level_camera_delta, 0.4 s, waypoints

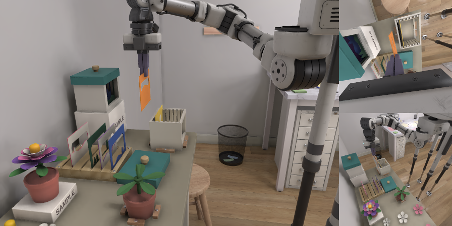R -86 174 821, 0 100 0, 99 0 -17, 1. Base. Camera 433, -1 36 93, 100 3 0

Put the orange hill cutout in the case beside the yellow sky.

R552519521500500499499 B500501500
